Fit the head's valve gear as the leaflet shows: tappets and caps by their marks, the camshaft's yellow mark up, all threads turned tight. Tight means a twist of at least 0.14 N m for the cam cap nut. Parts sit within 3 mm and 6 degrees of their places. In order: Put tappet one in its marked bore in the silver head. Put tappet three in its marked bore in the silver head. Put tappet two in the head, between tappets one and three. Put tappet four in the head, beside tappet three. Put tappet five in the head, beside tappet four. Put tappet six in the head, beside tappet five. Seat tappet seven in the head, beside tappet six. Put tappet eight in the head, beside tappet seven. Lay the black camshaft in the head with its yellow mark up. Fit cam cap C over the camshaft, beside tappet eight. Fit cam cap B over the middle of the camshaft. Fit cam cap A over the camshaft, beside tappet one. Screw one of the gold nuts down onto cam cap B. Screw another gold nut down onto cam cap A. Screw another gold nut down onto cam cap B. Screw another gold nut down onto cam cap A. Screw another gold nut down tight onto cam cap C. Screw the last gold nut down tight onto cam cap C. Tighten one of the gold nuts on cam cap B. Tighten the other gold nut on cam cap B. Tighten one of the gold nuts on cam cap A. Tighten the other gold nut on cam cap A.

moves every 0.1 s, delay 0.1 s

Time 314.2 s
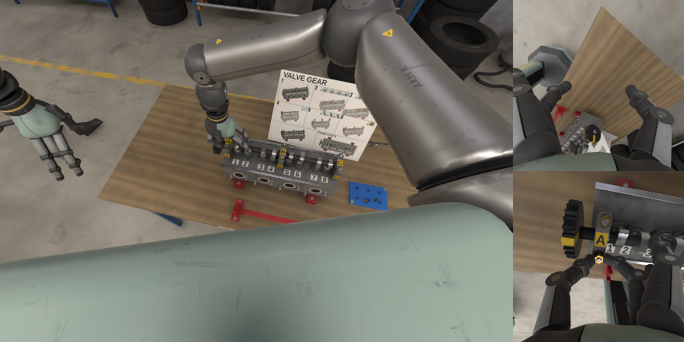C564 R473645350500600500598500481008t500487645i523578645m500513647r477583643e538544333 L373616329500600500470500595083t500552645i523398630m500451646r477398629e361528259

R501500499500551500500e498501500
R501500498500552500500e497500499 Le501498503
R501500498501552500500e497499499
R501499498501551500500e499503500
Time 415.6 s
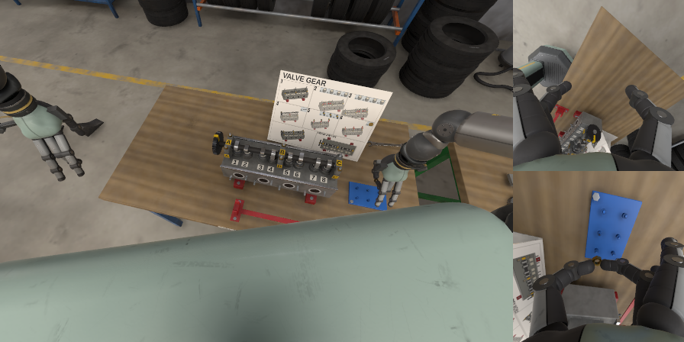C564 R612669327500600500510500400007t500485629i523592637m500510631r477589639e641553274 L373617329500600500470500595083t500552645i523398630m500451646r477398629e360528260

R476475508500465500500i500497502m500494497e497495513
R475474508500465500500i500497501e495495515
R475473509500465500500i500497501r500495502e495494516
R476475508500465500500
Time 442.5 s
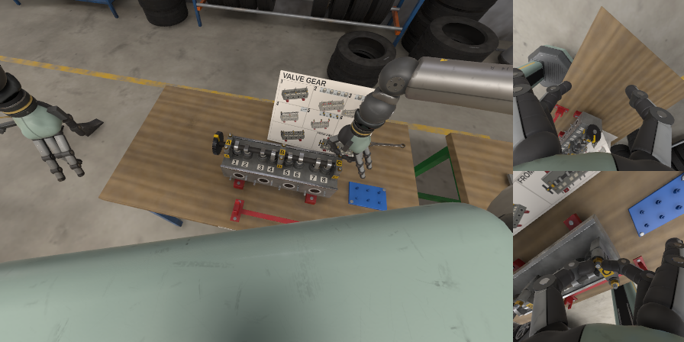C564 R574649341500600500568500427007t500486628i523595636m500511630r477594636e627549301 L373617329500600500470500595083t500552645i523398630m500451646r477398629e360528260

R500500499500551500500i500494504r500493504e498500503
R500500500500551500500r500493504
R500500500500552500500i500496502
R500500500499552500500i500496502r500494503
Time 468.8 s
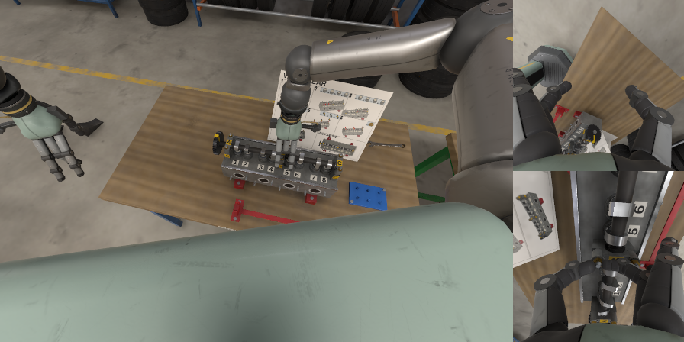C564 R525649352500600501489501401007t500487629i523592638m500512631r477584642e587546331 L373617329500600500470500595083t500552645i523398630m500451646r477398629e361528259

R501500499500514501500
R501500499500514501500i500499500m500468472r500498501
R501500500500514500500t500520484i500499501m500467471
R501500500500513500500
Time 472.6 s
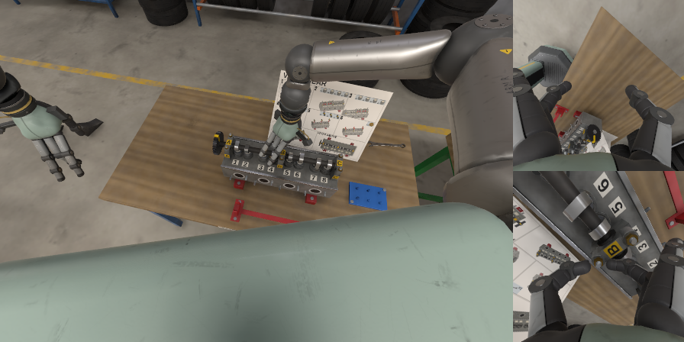C564 R525649352500600500425500434020t500480629i523597634m500518631r477594636e589550330 L373617329500600500470500595083t500552645i523398630m500451646r477398629e361528259

Ri500507494
R501499499500499500500i500504496r500504497
R501498499500492501500i500503497r500504496e498495502
R501497499500483501500i500501499r500504496
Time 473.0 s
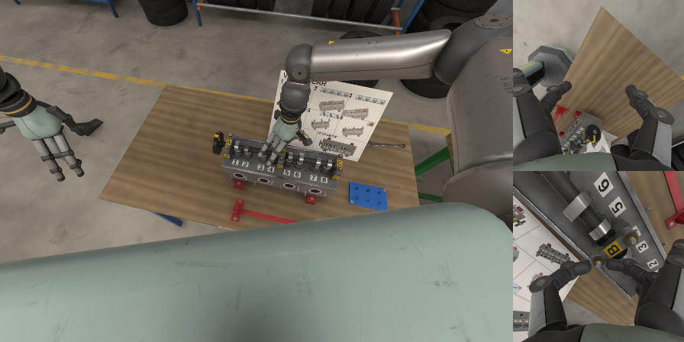C564 R525649352500600500426500433019t500481629i523602630m500518631r477599633e589550330 L373617329500600500470500595083t500552645i523398630m500451646r477398629e361528259

R501497498500470500500
R502498498500460500500
R501499499500456500500
R501500499500456500500t500501500m500498500
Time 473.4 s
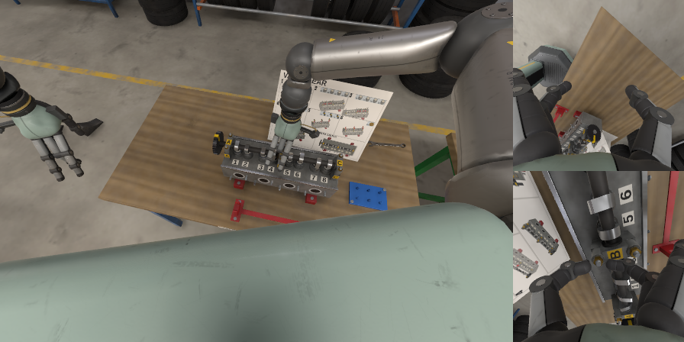C564 R525648352500600500466500406019t500481629i523603629m500518631r477602629e588547330 L373617329500600500470500595083t500552645i523398630m500451646r477398629e361528259

R501501499500466500500t500505500m500495500e496492502
R501502499500477500500
R501502499500488500500m500495500
Rt500503500m500495500
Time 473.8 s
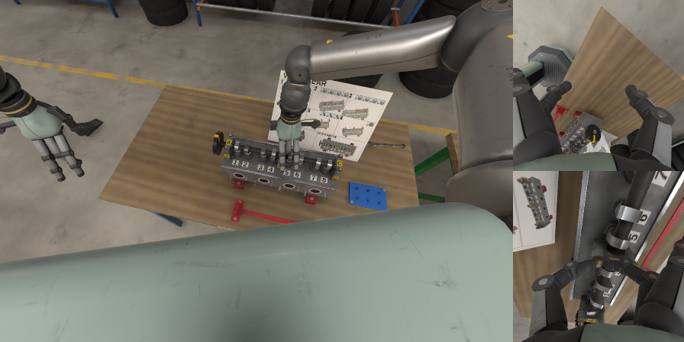C564 R525649352500600500511500401012t500484629i523603629m500514631r477602629e587544330 L373617329500600500470500595083t500552645i523398630m500451646r477398629e361528259

Rt500503500m500495500
Rt500503500m500501500
Rt500503497i500499501m500492495r500499501
Rt500510492i500495504m500481486r500496503
Rt500507494i500494505m500484490r500495504
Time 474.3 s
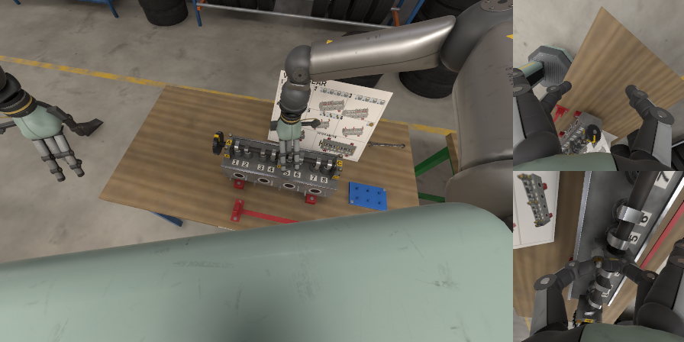C564 R525649352500600500512500401007t500487629i523602629m500512630r477602629e587544331 L373617329500600500470500595083t500552645i523398630m500451646r477398629e361528259

Rt500508495i500494505m500484491r500495504
Ri500494505
Rt500509495i500495504m500483490r500496503
Ri500497502r500496503
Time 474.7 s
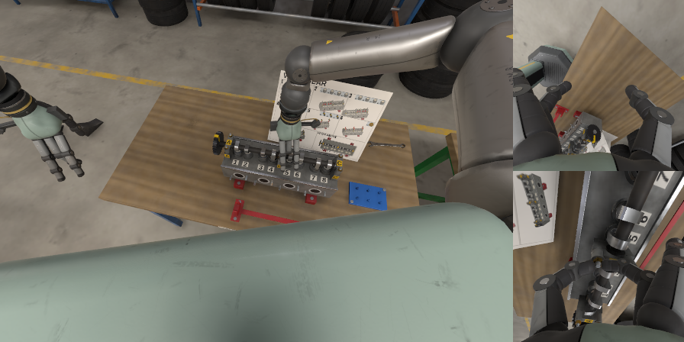C564 R525649352500600500512500401007t500486628i523595635m500511630r477597634e587545331 L373617329500600500470500595083t500552645i523398630m500451646r477398629e361528259

Rt500510494m500482489r500496503
hold
Rt500511493i500498501m500481487r500496503
Ri500497502m500480487
hold
Rt500512492i500497502m500479485r500498501
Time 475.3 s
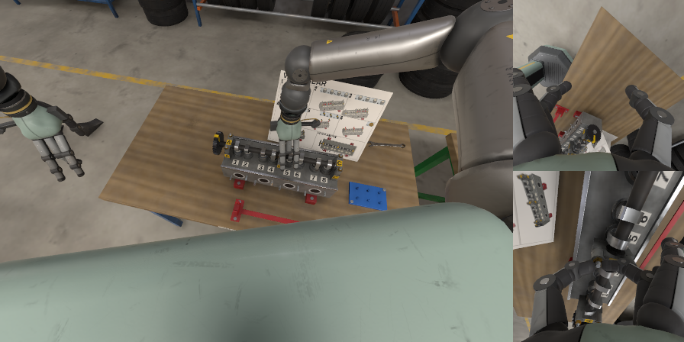C564 R525649352500600500512500401007t500486628i523591638m500511630r477591638e587545331 L373617329500600500470500595083t500552645i523398630m500451646r477398629e361528259

hold
Rt500513491m500477484r500498501
R501499500500502500500
R501499500500506500500t500514491i500498501m500476483
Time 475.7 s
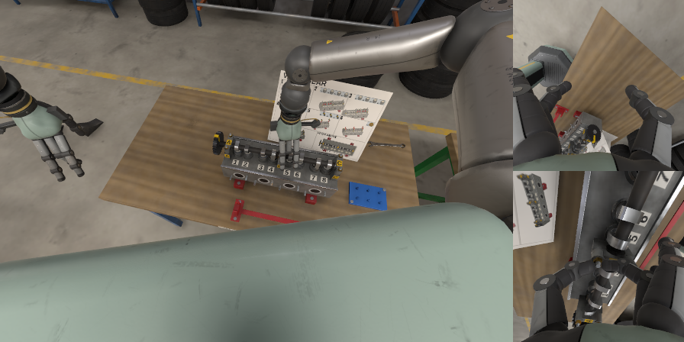C564 R525649352500600500512500401007t500486628i523589639m500511630r477589639e587545331 L373617329500600500470500595083t500552645i523398630m500451646r477398629e361528259

R501499500500508500500
R502499500500509500500t500515490i500498501m500475481r500498501
R502500499500508501500
Rt500515489i500499501m500474480r500498502
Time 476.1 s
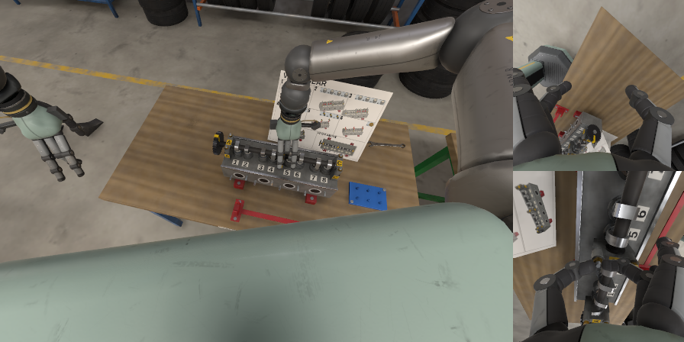C564 R525649352500600500500500400007t500487629i523587640m500512631r477588640e587545331 L373617329500600500470500595083t500552645i523398630m500451646r477398629e361528259

R501500499500501500500i500499501m500473479r500498501
hold
Rt500516488i500498501m500472478r500498501
hold
Rt500517487m500471476r500499501
R502500499500503500500
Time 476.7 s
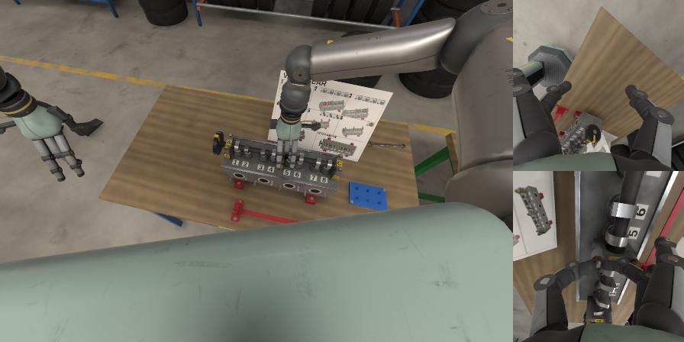C564 R525649352500600500498500400007t500487629i523585642m500511631r477585641e587545330 L373617329500600500470500595083t500552645i523398630m500451646r477398629e361528259

R502500499500509500500t500518487i500499501m500470475r500498501
R501500499500513500500
R501500499500514500500t500519486i500498501m500469474
R501500499500514500500t500519485i500499500m500469472r500499501
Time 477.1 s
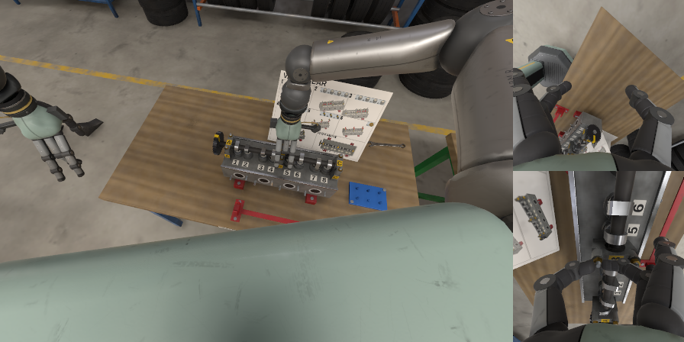C564 R525649352500600500487500401007t500487629i523584642m500511631r477583642e588546330 L373617329500600500470500595083t500552645i523398630m500451646r477398629e361528259

R501500499500514500500
R501500499500513500500t500520484i500498501m500468471r500498501
R502500499500514500500
R502500499500511500500m500467470
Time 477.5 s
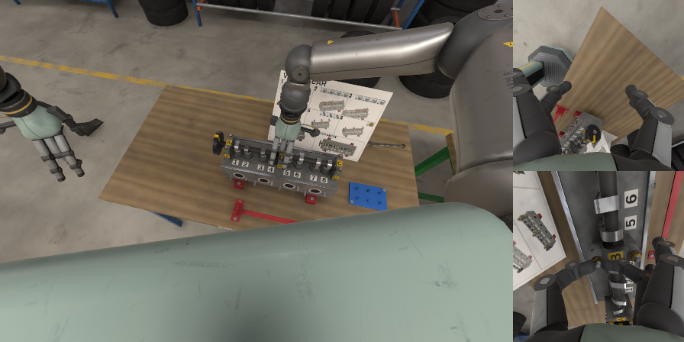C564 R525649352500600500467500406007t500487629i523583643m500511631r477582643e588548330 L373617329500600500470500595083t500552645i523398630m500451646r477398629e361528259

Rt500521483i500498501m500466469r500499500
hold
Rt500522482m500466467r500499501
hold
Rt500522481i500498501m500465465r500498501
hold
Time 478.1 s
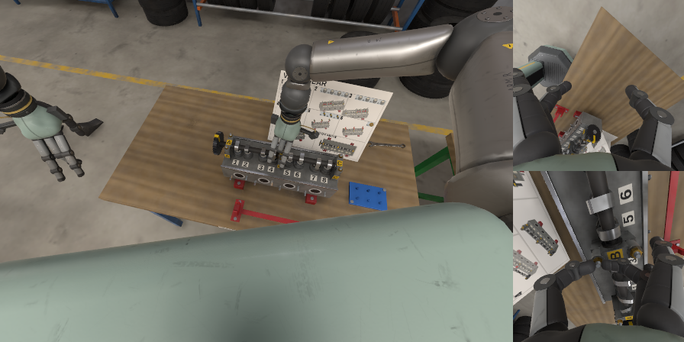C564 R525649352500600500458500409006t500487629i523580644m500511631r477580644e588548330 L373617329500600500470500595083t500552645i523398630m500451646r477398629e361528259

R501500499500503500500
R501500499500508500500
R501500499500511501500
R501500499500511501500
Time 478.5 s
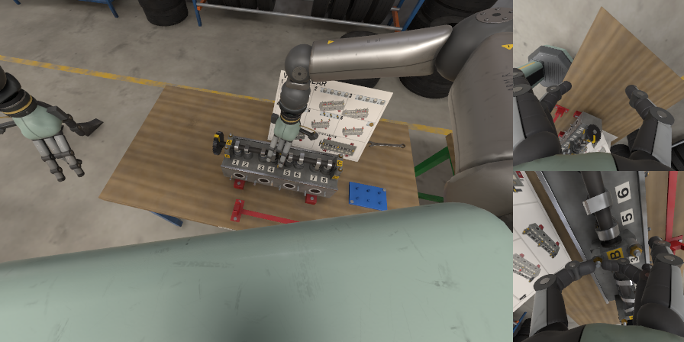C564 R525649352500600500451500413006t500487629i523579645m500511631r477578645e588548330 L373617329500600500470500595083t500552645i523398630m500451646r477398629e361528259

R502500499500511500500
R502500499500512500500e498498501
R501500499500512500500
R501500499500512500500
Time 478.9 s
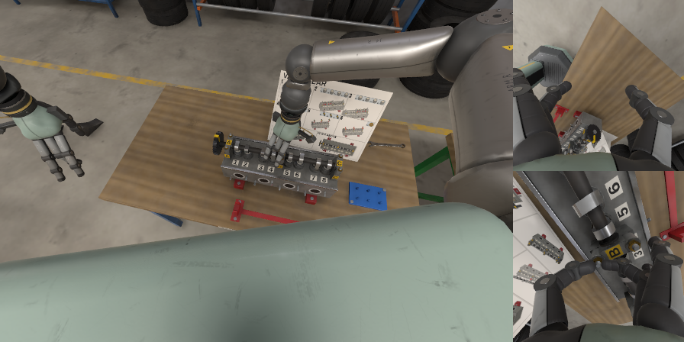C564 R525649352500600500437500422006t500487629i523579645m500511631r477578645e589549330 L373617329500600500470500595083t500552645i523398630m500451646r477398629e361528259

R501500499500510500500
hold
hold
hold
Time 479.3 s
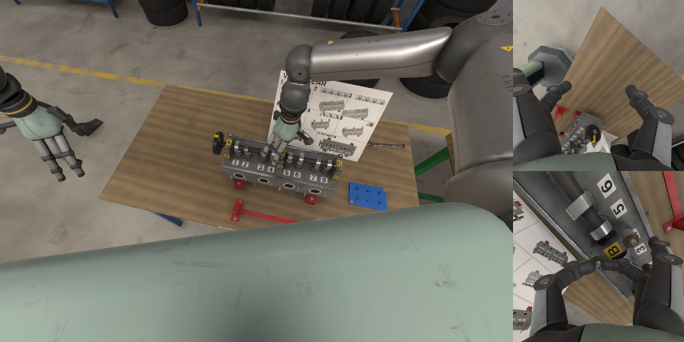C564 R525649352500600500429500429006t500487629i523579645m500511631r477578645e588549330 L373617329500600500470500595083t500552645i523398630m500451646r477398629e361528259

Rt500513492m500478485
Rt500501500m500499500
Rt500499500m500500501
Rm500501500
Rt500499500m500501500
Rt500498500m500502500
Rt500494500i500502499m500506500r500502499
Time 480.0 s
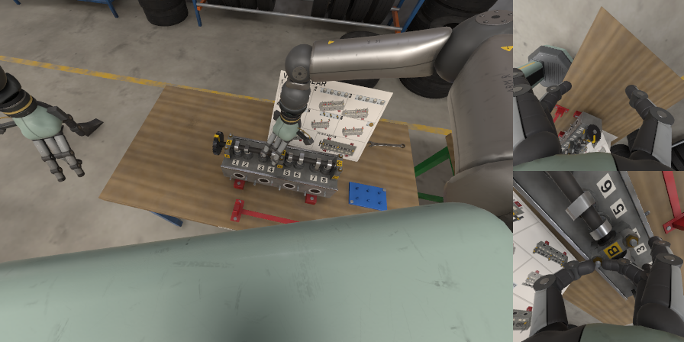C564 R525649352500600500429500429008t500486629i523579645m500512631r477578645e588549330 L373617329500600500470500595083t500552645i523398630m500451646r477398629e361528259

Rt500490500i500512493m500509499r500512493
Rt500493500i500518489m500507499r500516491
Rt500497500i500518488m500503499r500516490
Ri500513491r500514490
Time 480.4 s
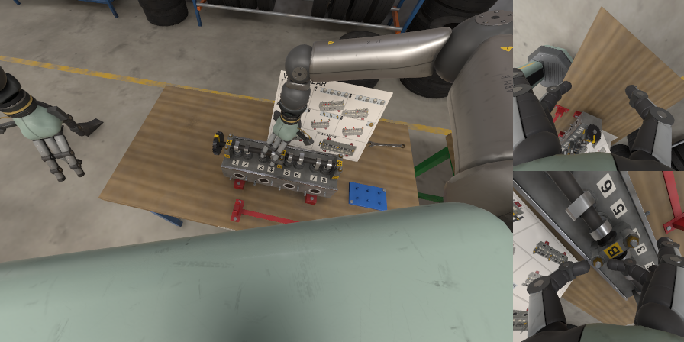C564 R525649352500600500429500429024t500478629i523591638m500520631r477590639e588549330 L373617329500600500470500595083t500552645i523398630m500451646r477398629e361528259

Ri500508494r500510493
R501494499
R501484498i500502498r500503497e499484500
R501479494501495500500r500501499e498476500
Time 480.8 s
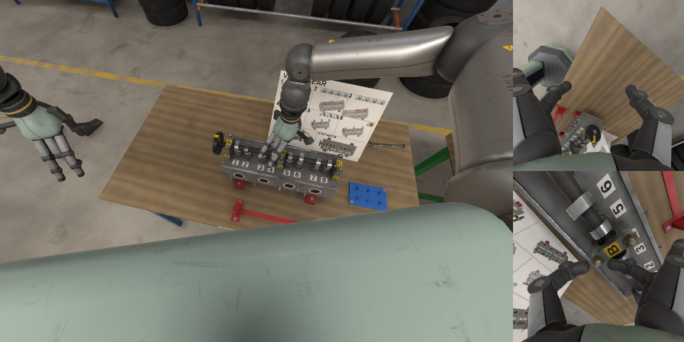C564 R525648352500600500429500429023t500478629i523602630m500520630r477602630e588549330 L373617329500600500470500595083t500552645i523398630m500451646r477398629e361528259

R499481490500487500500e497475500
R499487488500479500500i500503498e495478500
R499493489500472500500e496486500
R499496490500468500500i500502498e498491500
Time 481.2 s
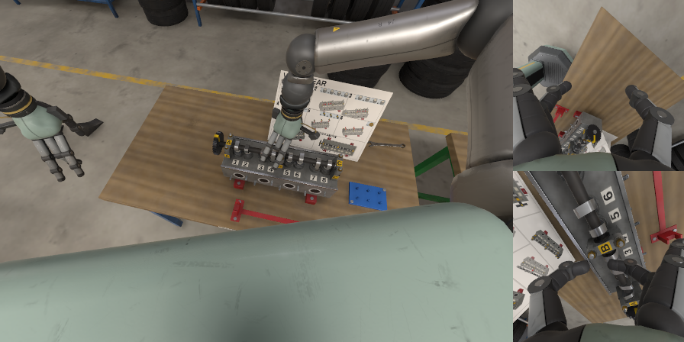C564 R524641348500600501448500415023t500479629i523601630m500520630r477602629e588538330 L373617329500600500470500595083t500552645i523398630m500451646r477398629e361528259

R499498490500467500500
R499499488500466500500
R498499487499466500500
R498499487499468500500
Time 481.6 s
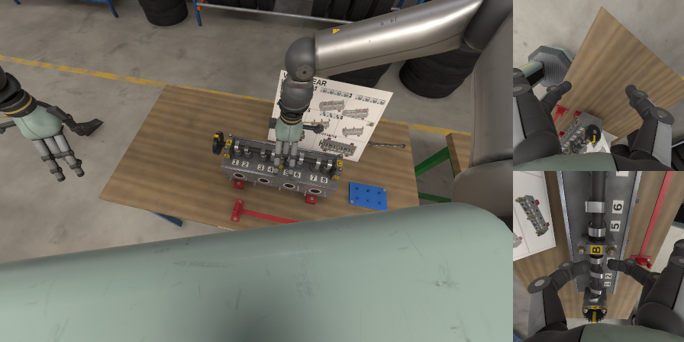C564 R523640344500600500496500400023t500479629i523603629m500520630r477602629e587535329 L373617329500600500470500595083t500552645i523398630m500451646r477398629e361528259

R499499489500470501500
R500500491500476501500
R500503493500485500500
R500503495500492500500
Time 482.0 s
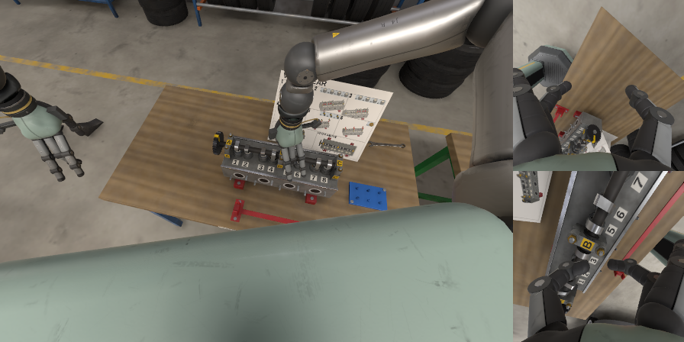C564 R522640340500600500535500406023t500479629i523603629m500520630r477602629e587534330 L373617329500600500470500595083t500552645i523398630m500451646r477398629e361528259

hold
R501500499
hold
hold
R500508499
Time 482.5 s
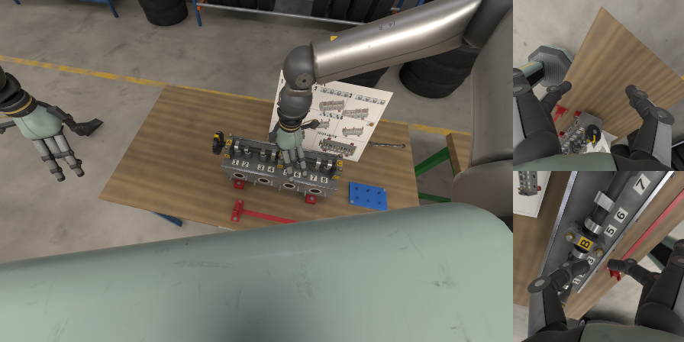C564 R522641339500600500539500408023t500479629i523603629m500520630r477602629e586534330 L373617329500600500470500595083t500552645i523398630m500451646r477398629e361528259

R500516499t500504499i500498502m500494498r500498502
R500518499t500501500i500501500m500499500r500501500
R501516499501501500500t500503499i500499501m500496499r500500501
R501510499t500507497i500497502m500490496r500496503
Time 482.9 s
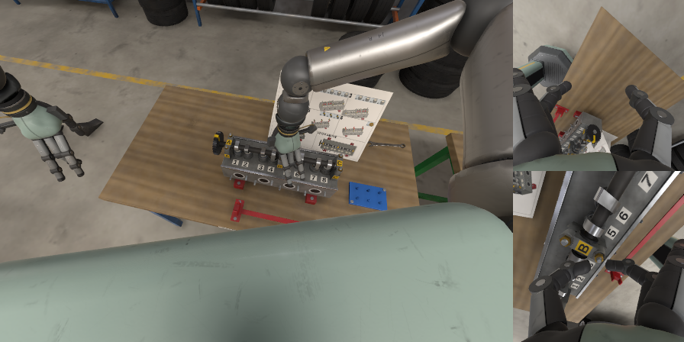C564 R521648339500600500539500408019t500480628i523602629m500517630r477603629e584539331 L373617329500600500470500595083t500552645i523398630m500451646r477398629e361528259

R501503499500500500500t500500499i500500499m500499500r500500499
R501499499t500499501i500503497m500503502r500502498
Rt500499502i500505496m500503503
Rt500503502
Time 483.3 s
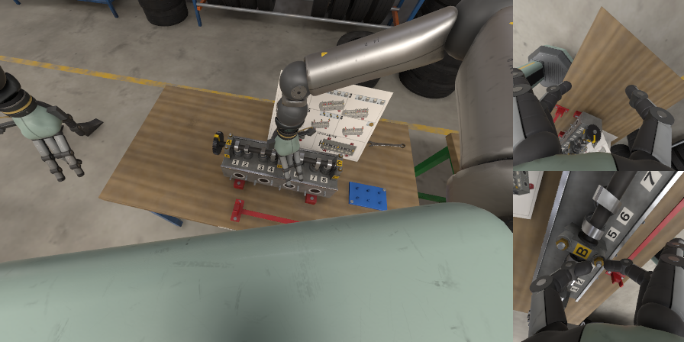C564 R521649339500600500539500408016t500482628i523599633m500516630r477602629e584540331 L373617329500600500470500595083t500552645i523398630m500451646r477398629e361528259

Rt500505500
Rt500506500
hold
Rt500503500
